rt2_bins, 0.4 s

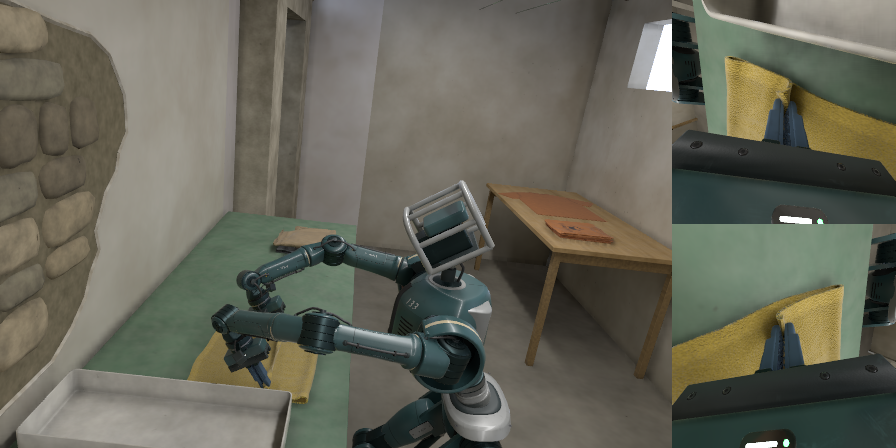R 487 -118 32, -53 0 -85, -85 1 53, 4. L 490 126 33, -52 0 -85, 85 0 -52, 4. Base. Camera 314 1239 866, 2 -95 -31, -99 -6 10

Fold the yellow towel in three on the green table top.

0 129 128 128 130 125 128 199 129 128 127 129 125 128 199 128 128 128
